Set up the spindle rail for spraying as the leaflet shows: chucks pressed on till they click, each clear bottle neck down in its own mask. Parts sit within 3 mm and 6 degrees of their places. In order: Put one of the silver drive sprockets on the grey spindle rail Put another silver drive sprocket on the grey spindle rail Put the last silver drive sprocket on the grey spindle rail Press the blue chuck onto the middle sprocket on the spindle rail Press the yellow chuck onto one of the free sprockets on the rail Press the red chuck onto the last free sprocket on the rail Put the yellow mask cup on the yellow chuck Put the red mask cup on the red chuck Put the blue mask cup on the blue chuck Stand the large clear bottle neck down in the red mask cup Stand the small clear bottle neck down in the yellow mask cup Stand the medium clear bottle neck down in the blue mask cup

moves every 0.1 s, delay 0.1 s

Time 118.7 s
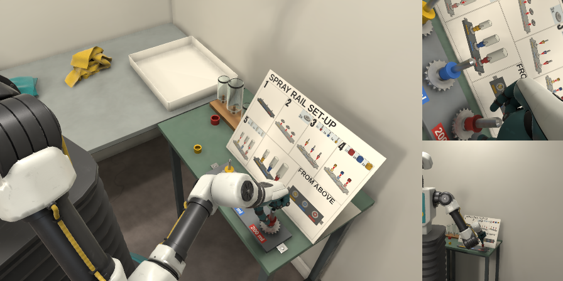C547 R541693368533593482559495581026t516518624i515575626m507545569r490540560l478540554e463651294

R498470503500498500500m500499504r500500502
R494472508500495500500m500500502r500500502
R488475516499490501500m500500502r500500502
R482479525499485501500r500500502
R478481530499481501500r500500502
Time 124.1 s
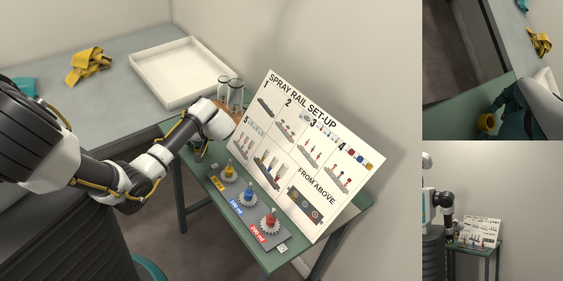C547 R489709440515595528412500548019t515523624i515571625m506544574r490540566l479539559e452655360

Rt500504500i500495500
Rt500504500i500495500
Rt500505500i500495500
Rt500502499i500497499
Rt501507498i501492498m500500499r500500499l500501499
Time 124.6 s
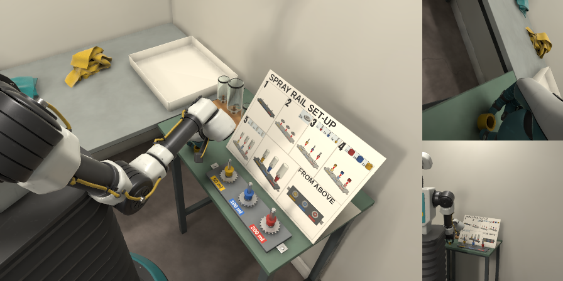C547 R489709440515595528412500548012t515528625i515565626m506544574r490540566l479539559e452655360

Rt501512496i502487496m500500497r500500497l500500497
Rt501515496i502486496
R499494499t501515496m500500497r500500497l501500497
R500486499i502486495m500500497r500500497l501501497
R504476495500504500500m500500497
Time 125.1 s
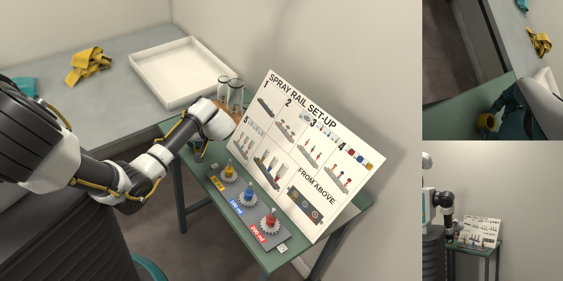C547 R489709440515595528412500547010t515529624i515564625m506544571r490540562l479539556e452655360

R511467488500509500500m500500497r500500497l500500498
R518462480500514500500i502486496m500500497l500500498
R524458474500517500500m500500497r500501497l500500498
R527459468500519500500
R529463464500520500500m500500497l500501499
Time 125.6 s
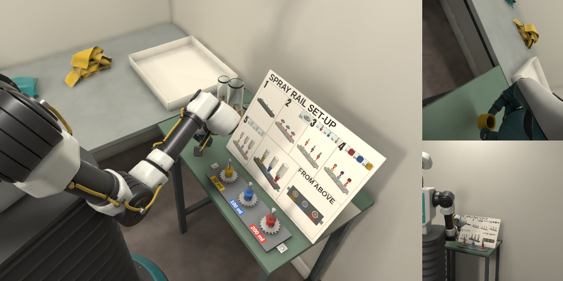C547 R496695433519595526420500561010t515529624i515564625m506544566r490540558l479540553e454657353

R529469461500519500500r499501499
R530476459500519500500
R527484462500516500500
R522491470500513500500m500501499r500501499l500501499
R514496481500508500500
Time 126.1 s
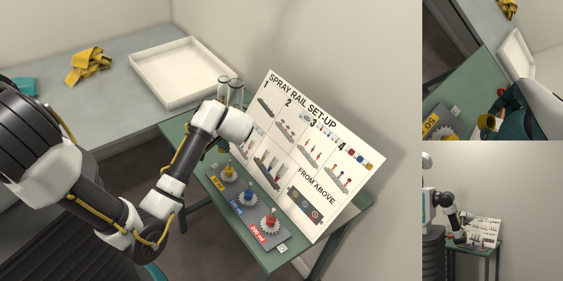C547 R510682415526595519442500582010t515529624i515564625m506544563r490542557l479541552e464658331

R506498491
hold
hold
hold
hold
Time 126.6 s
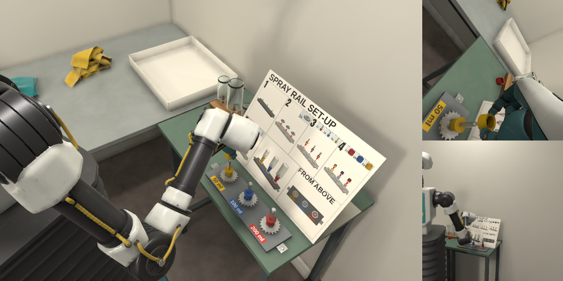C547 R514681410527595517448500586011t515529624i515564625m506545562r490542556l478542551e467657324

hold
R500504499
R500509499
R500512499
R499511500
R499511500
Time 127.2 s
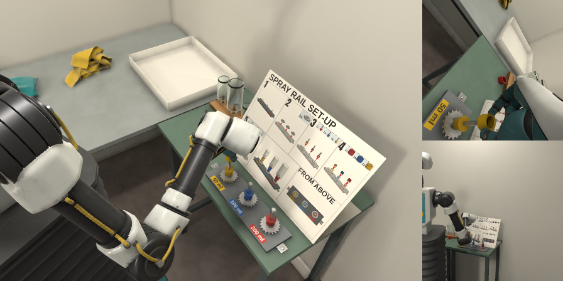C547 R514684409527595517448500586011t515529624i515564625m506545562r490542556l478542551e467657324

R499514500
R499519500
R499521501
R499519500
R499514500
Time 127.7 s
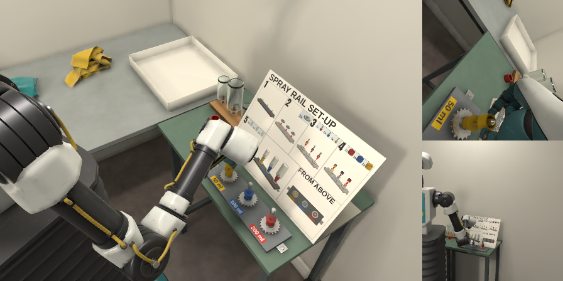C547 R514692409527595517448500586011t515529624i515564625m506545562r490542556l478542551e464658324

R498508500
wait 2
R499499500
hold
Rt500507498i501493498
R499498500t500499500i500499500
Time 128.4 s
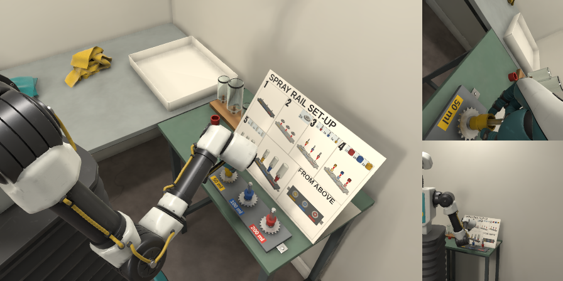C547 R514696409527595517448500586011t515529624i515564625m506545562r490542556l478542551e463659324

Rt500498500i500502500
Rt500496500i500504500
Rt500490500i500511500m500500502r500499502l500499501
Rt500488500i500513500m500498507r500497503l501497503
R499493500t501491500m500498508r500498506l501498505
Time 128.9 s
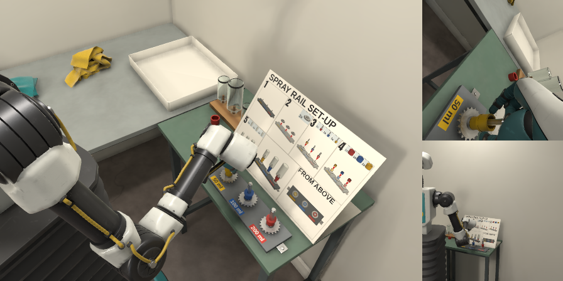C547 R514696409527595517448500586022t514521624i515572626m506545563r490542557l478541551e463659324

R499482500t501496500i500504500m500499507r500499504
R499472501m500500505r500500503l500500502
R500467502r500500502l500500502
R500469510500499500500m500500502r500500502
R501473523500498500500r500500502
